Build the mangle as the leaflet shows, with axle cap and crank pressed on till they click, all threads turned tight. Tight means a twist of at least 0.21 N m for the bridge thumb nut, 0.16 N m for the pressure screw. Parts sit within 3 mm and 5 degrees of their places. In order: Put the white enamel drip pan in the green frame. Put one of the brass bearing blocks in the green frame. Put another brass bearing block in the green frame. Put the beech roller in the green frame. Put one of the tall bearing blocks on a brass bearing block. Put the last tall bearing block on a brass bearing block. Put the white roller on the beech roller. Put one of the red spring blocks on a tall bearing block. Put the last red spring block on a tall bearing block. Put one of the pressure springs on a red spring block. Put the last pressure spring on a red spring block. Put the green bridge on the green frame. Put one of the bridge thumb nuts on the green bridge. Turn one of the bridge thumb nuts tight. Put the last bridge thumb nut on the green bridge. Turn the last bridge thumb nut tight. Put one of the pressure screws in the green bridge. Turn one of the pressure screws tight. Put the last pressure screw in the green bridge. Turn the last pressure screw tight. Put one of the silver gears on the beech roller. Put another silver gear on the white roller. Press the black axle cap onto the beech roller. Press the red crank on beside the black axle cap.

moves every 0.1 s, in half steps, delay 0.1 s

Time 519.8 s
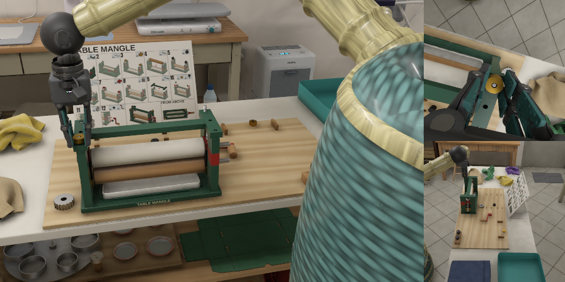C529 R427619468500600500401500487024e535518498

R500500500502610500500e490462471
R500500500502610500500
R500500500502610498500
R500498500502610498500e485460461
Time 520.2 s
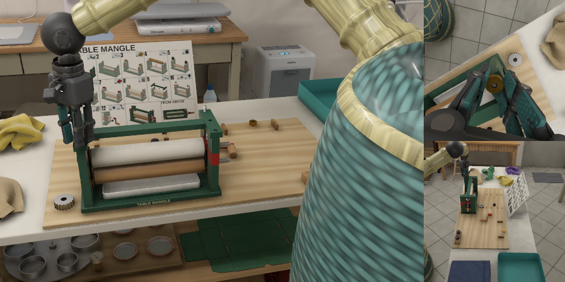C529 R427619468500600500423500564024e533510492

R502498500502610498500
R502498500502610500500
R502498500502610500500e482456450
R502498500502610498500
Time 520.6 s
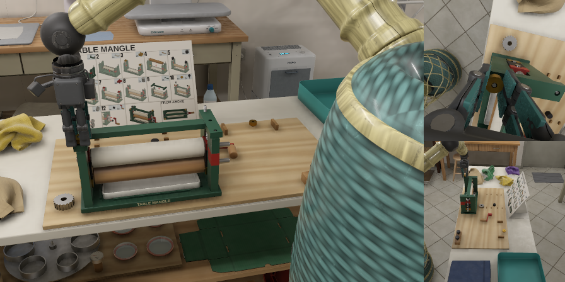C529 R427619468500600499496500600023e530501483

R502498500502610498500
R502498502502610500500e476460436
R502498502502610500500
R502498502502610498500
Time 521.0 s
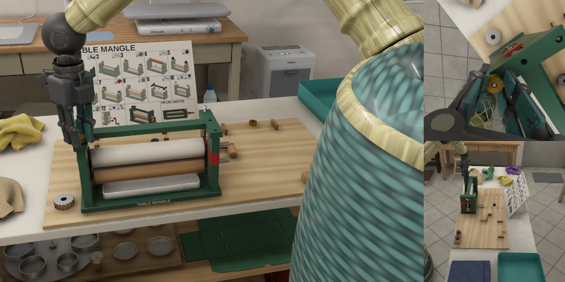C529 R427619468499600499571501570023e525492471

R502498502502610498500e469466425
R500498502502610498500
R502498502502610498500e466474421
R502496502502610498500
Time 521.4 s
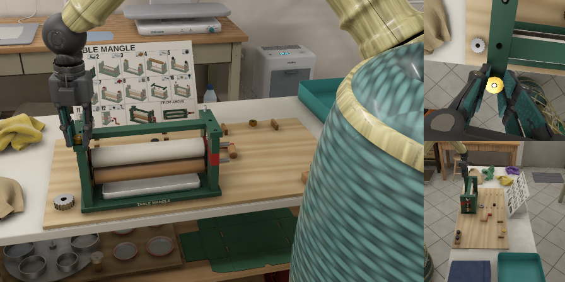C529 R427619468499600499600501495023e519485456

R502496502502612498500e464482414
R500496504504610498500
R500496504504576498500
R500496504502532500500
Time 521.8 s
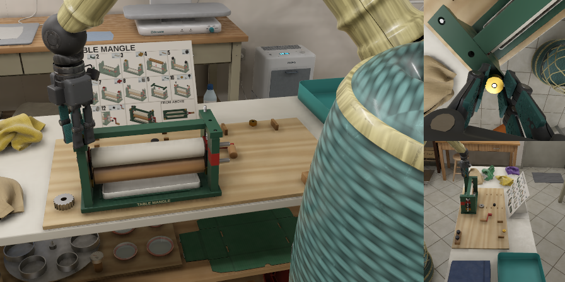C529 R427619468499600499567500426024e512482439

hold
hold
R500496504502542500500e491498473
R500496504502578500500
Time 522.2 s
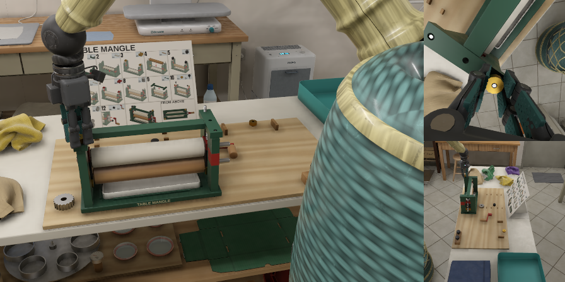C529 R427619468499600500555500417022e510482436

R500494504502558500500
R500496504502522500500
hold
R500496504500504500500
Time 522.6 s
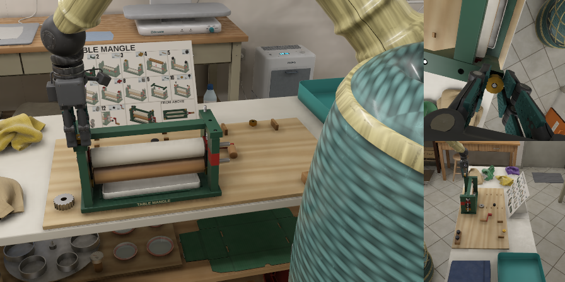C529 R427619468500600500522500402023e507482428

hold
R500496504500504500511
hold
hold
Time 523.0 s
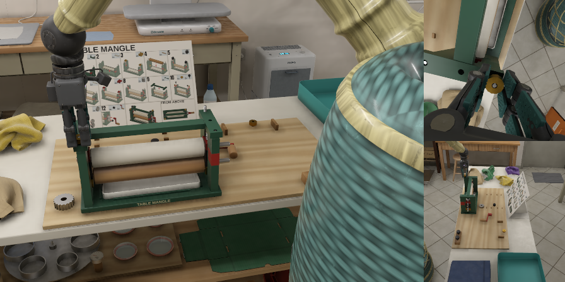C529 R427619468500600500521500402031e507482428

R502498498
R500496498
R500480498
R502464500500496500500
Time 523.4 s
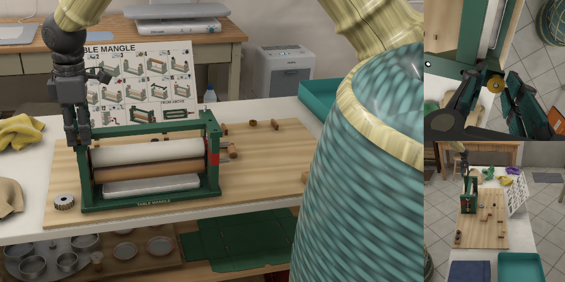C529 R427618469500600500520500402034e508481428

R511460511500490500500
R523468525500484500500
R540484548500474500500e542484549
R556496568500466500500e551488570
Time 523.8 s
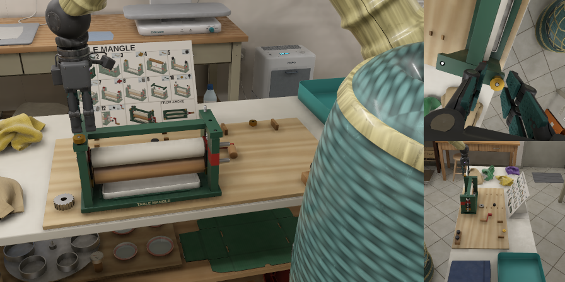C529 R430611472500600500529500404034e513478429

R566508577500462500500e552494578
R568516577500460500503e552502580
R568520577500460498500e554506580
R568520579500460498500e554510580
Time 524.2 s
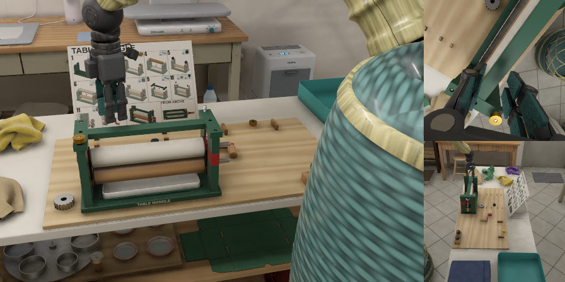C529 R445613489499600500556500417037e524476446

R568520579500460500500e556512578
R568522577500460500503e557514576
R568524577500460500500e557518574
R566524577500460500500e559522572
